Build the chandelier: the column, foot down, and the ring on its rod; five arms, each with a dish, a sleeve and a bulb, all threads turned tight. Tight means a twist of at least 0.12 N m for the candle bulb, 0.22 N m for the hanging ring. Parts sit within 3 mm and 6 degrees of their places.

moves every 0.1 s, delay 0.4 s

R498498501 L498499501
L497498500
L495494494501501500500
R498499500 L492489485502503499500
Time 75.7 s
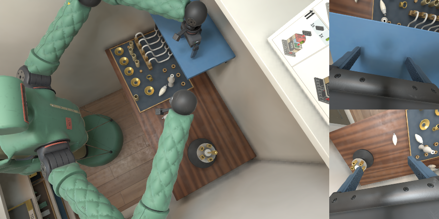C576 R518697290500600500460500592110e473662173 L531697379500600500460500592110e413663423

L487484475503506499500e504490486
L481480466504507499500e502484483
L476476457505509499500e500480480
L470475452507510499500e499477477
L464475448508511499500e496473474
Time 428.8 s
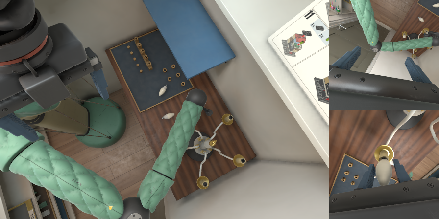C576 R538736305501600498471499404041e473663199 L462570264498596471577520561110e459556399

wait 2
R499499501500523499500
R499499501500546499500e500508503
R498499500500553499500
R499499500501553499500
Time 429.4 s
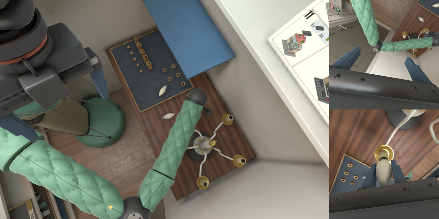C576 R538736305501600498471499404034e473663199 L462570264498596471577520561110e459556399

R499499501500554499500e499511504
R498499501500553499500
R499498501500553499500
R498499501500555499500e500511505
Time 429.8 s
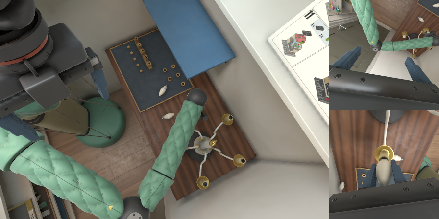C576 R538736305501600499413500450034e472667198 L463570264498596471577520561110e459556399

R499498501501555499500
R499498501501553499500
R498499501500554499500
R498499501500553499500e500512507
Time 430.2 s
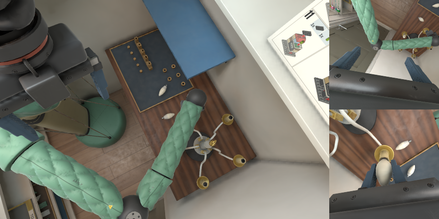C576 R538737305501600498402501520034e471671199 L462570264498596471577520561110e459556399

R499498501500554499500
R499498501500555499500
R498499501500554499500e499513507
R498498501500554499500
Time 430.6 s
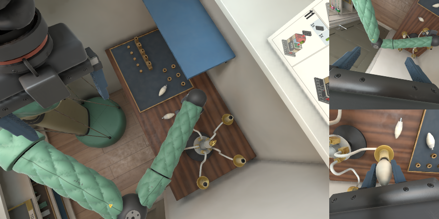C576 R537737305501600499447502585034e469676199 L462570264498596471577520561110e459556399

R498498501500552499500
R499498501500553499500e498514507
R499498501500555499500
R498499501500554499500
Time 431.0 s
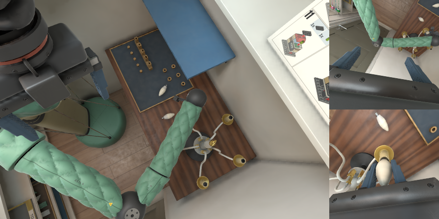C576 R538737305501600499537501593034e468681200 L463570264498596471577520561110e459556399

R498499501501554499500e498515508
R499498501501552499500
R498499501500539500500
R498499501500523500512
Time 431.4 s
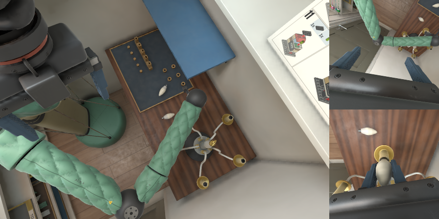C576 R538737305501600498589500546034e466688202 L462570264498596471577520561110e459556399

R499498502500511500500
R499499501500504500500
R499498501
hold
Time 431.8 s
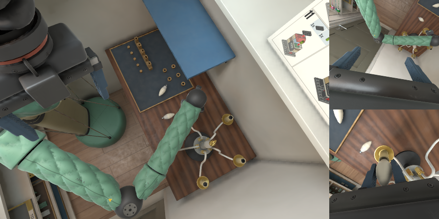C576 R537737305501600499598499481034e464692203 L462570264498596471577520561110e459556399

hold
hold
R498499501500477500500e505492501
R498499501499454500500
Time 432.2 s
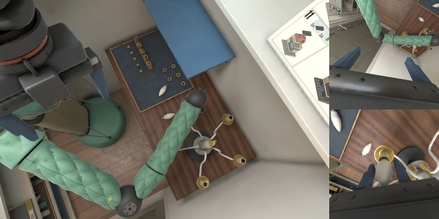C576 R538737305501600499597499475046e464693203 L463570264498596471577520561110e459556399

R499498501499447501500
R499498501500446501500e507486500
R499498501500446501500
R499497500499447501500
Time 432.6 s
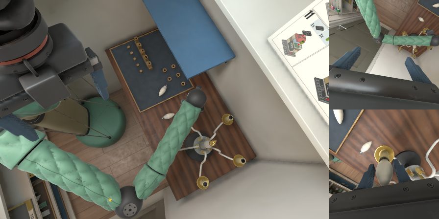C576 R537737305501600498600499509046e465690202 L462570264498596471577520561110e459556399

R498498501499446501500e507488501
R499498501500447501500
R499498501500446501500
R499498501500447501500e506488502
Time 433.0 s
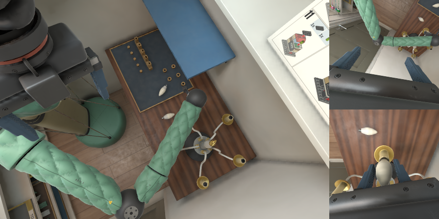C576 R538737305501600498553501585046e467683201 L463570264498596471577520561110e459556399

R498499501499446501500
R499498501500446500500
R498498501500446501500
R499498500499447501500e506489503
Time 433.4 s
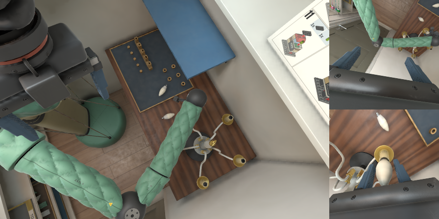C576 R538737305501600499474502597046e469677200 L462570264498596471577520561110e458556399

R499498501499446501500
R499498501500446501500
R498498501500446501500
R498498501500446500500e505491503
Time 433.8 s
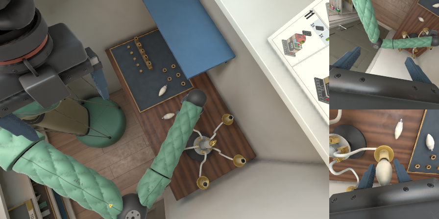C576 R538737305501600499417501555046e471672199 L462570264498596471577520561110e459556399

R499498501500447500500
R499498501499446501500
R499498501499447501500
R499498502500448500500e504492503
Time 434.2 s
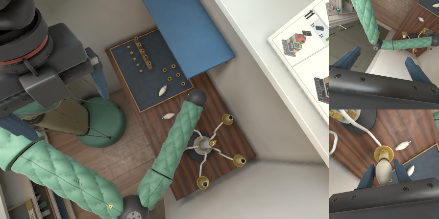C576 R538737305501600499403500477046e472668198 L463570264498596471577520561110e459556399

R498499501500461500500
R498498501499475500500
R498498501500488500500
hold
